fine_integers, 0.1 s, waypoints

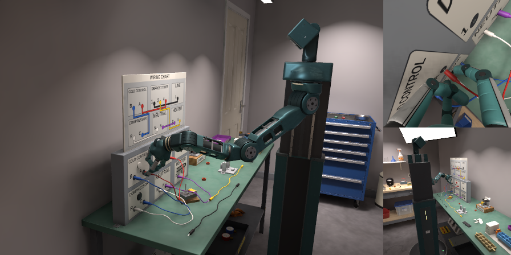R 458 -572 1049, 1 -55 -83, 0 83 -55, 33, tips 0 29 106, 20 11 152, -19 11 152. Base. Camera 1483 82 1504, -89 -40 -21, -41 91 3
45762,-57196,104870,-72,29998,-9063,3294,0,2944,10593,1952,1127,15214,-1933,1116,15207,0,0,0

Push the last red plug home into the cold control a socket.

45968,-55162,104292,-87,30012,-9158,3229,0,2921,10629,1886,1147,15157,-1881,1117,15210,-2,0,0
